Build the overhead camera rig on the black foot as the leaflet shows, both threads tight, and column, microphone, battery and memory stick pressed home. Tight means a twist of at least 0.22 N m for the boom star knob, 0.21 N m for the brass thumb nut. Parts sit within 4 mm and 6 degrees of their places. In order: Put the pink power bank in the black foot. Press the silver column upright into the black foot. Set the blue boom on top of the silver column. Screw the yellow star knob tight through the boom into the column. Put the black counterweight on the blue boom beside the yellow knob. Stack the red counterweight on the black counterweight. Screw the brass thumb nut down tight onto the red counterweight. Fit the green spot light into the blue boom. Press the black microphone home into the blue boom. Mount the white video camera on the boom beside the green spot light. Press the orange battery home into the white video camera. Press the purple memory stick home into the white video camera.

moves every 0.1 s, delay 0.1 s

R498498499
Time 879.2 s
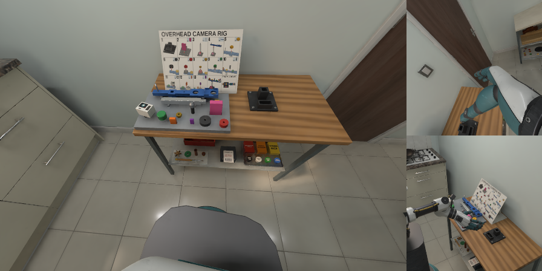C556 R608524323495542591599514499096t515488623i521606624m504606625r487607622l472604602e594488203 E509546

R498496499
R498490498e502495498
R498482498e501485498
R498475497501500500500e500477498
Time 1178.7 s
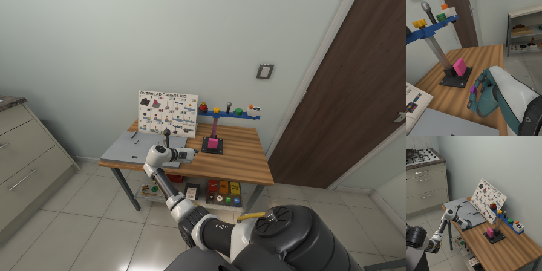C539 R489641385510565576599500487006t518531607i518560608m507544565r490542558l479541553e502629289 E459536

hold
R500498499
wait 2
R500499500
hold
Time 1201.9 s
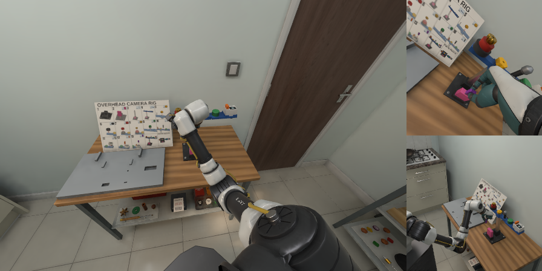C539 R489613385500600501478499597000t515537624i516554625m506545563r490543556l478542551e527620314 E459536

R503472499509500501500
R506468501511501501500
R510461504513501502500
R515457507514501502500
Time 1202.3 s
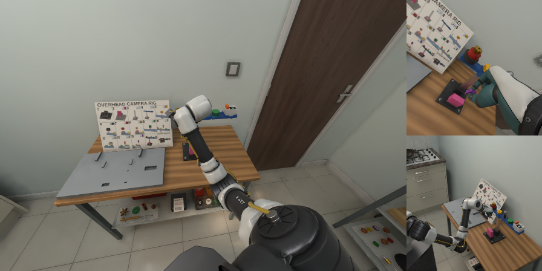C539 R491602386498599515479485597000t515537624i516554625m506545563r490543556l478542551e527619315 E459536

R523455513512501502500
R529457518509500501500
R534462523504500501500
R537467526501501501500
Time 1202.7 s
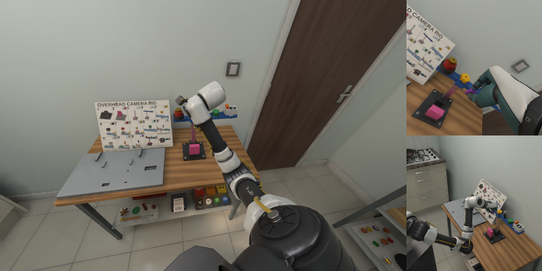C539 R501584394496595530480470593000t515537624i516554625m506545563r490543556l478542551e539612323 E459536

R540472528
R541476529
R541482530499501501500
R542486532498501501500
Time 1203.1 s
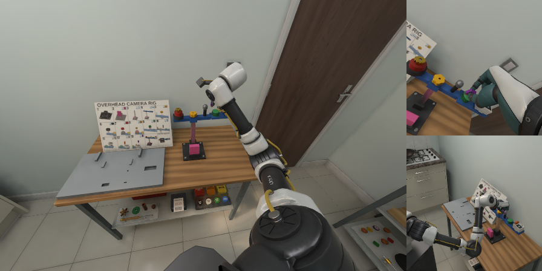C539 R518574406496595529481470594000t515537624i516554625m506545563r490543556l478542551e561594329 E459536

R542490534493501499500
R542493534489501499500
R533499529487501499500
R529502526487501498500
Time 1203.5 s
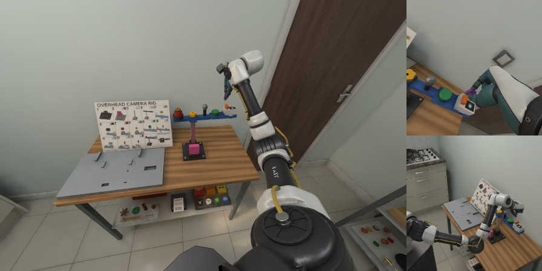C539 R536571420496598518482482597000t515537624i516554625m506545563r490543556l478542551e562584333 E459536

R521506520488500498500
R515510514490500498500
R508513508493500498500
R502514503495500498500
